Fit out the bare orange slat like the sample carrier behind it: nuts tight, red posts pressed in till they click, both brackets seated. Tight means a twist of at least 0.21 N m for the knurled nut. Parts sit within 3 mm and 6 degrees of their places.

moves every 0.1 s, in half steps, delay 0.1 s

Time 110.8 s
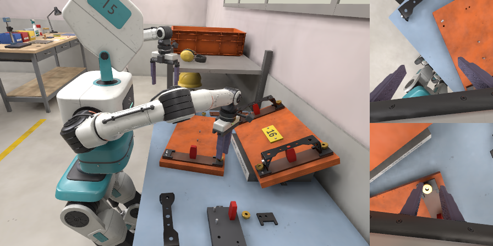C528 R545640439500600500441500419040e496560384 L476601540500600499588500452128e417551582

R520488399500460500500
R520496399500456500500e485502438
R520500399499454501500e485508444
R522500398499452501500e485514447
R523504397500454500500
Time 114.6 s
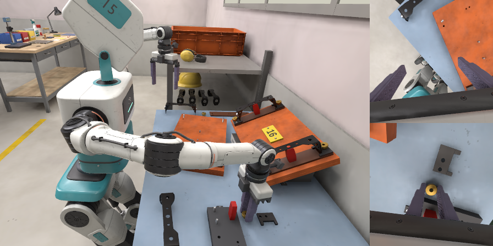C528 R558661383500600500523500403027e490578355 L476601539500600500588500452128e417551582

R500486500500496500500
R497462503500482500500
R493440507500466500500
R483428517500446500500e489462496
R473426529501432501500
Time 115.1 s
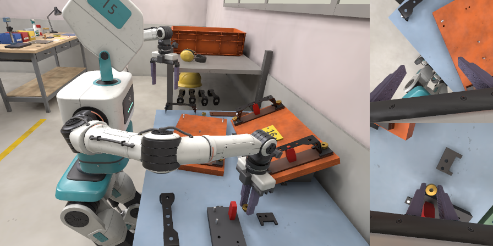C528 R557649385501600500547500412027e488572354 L476601539500600500588500452128e417551582

R462436539500428503500
R455452545500426503500
R453466549500426500500
R453476549501426501500
R452484548500426503500
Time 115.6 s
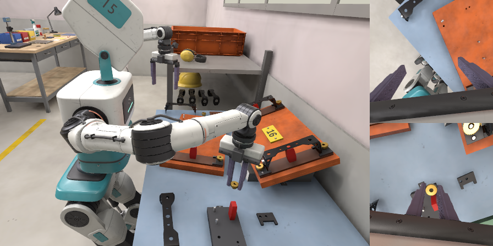C528 R545637397501600500593499464027e485566352 L476601539500600500588500452128e417551582

R453490549501426501500e496490501
R454494548501426501500
R454496548501426501500
R456498547501426501500
R455500545500426500500
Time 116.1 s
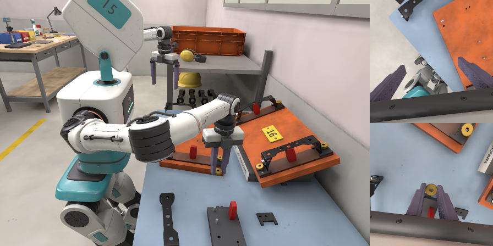C528 R532635410500600500594500534027e485565352 L476601539500600500588500452128e417551582

R455500545500426500500
R456500547500426503500e509496513
R456500547500426503500e509494516
R457500546500426500500e509496516
R457500546500426500500
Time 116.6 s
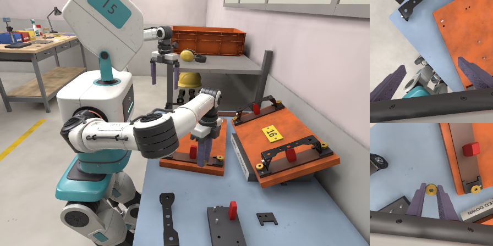C528 R520635423500600500549500587027e487565356 L476601539500600500588500452128e417551582

R456500547501426501500
R454500548501428501500
R452500548501428501500
R452500548500426500500e515498532
R451500551500426500500e517498538
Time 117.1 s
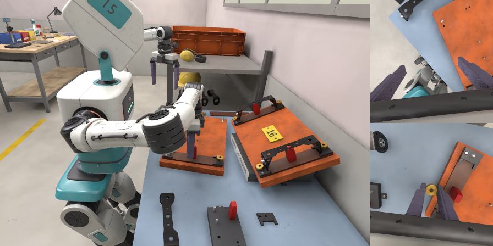C528 R507635436500600500480500598027e491565363 L476601539500600500588500452128e417551582

R450498555500426500500e519498542
R445500556501426501500e518500545
R442502559501426501500e519502552
R442506559500430500500e519504561
R448512553500440500500e516506558
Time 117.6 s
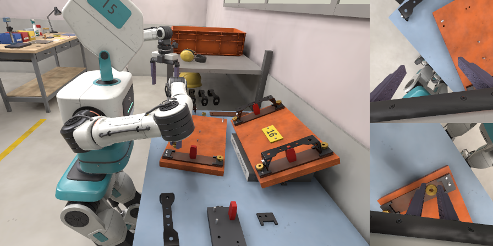C528 R492635452500600500421501562027e496565377 L476601539500600500588500452128e417551582

R457518546501450501500e514510549
R473518529501468501500
R487516512501482501500
R496512504500492500500
hold
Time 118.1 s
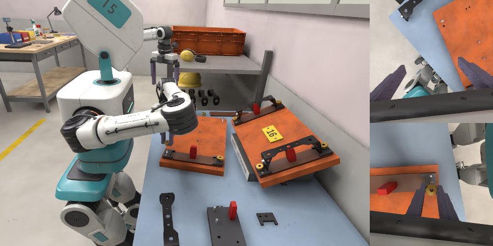C528 R485640459500600500407500537027e499568385 L476601539500600500588500452128e417551582

R500500500500500500500
hold
hold
hold
R500502500500494500500
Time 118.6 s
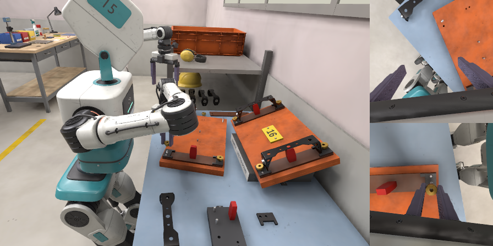C528 R485640459500600500407500537027e499568385 L476601539500600500588500452128e417551582

R500504500500486500500
R500506500500476500500
R500508500500468500500
R500510500500466500500
R500514500500468500500
